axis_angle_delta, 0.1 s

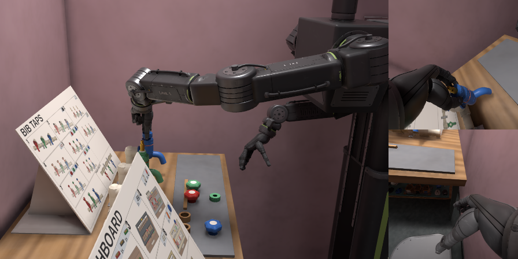R 207 -198 -25, -3 54 -84, 84 -44 -31, 81, tips 13 -10 103, 18 89 104, 3 90 105, -11 90 102, -24 88 86. L 587 -90 141, 0 1 -100, -2 100 1, 23, tips 13 -20 104, 20 -57 105, 5 -55 105, -8 -34 48, -18 -34 44. Camera 573 1100 570, -10 -94 -33, -99 10 3

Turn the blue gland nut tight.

right position: 0.0 0.0 0.0
left position: -0.2 0.0 0.0; rotation: -0.06 0.02 -1.00 15.5; gripper: 0.9; thumb: 0.0 -1.8 -0.5; index: -0.1 1.1 -0.3; middle: 0.0 1.0 -0.4; ring: -0.1 -0.1 -0.1; little: 0.0 -0.1 -0.1
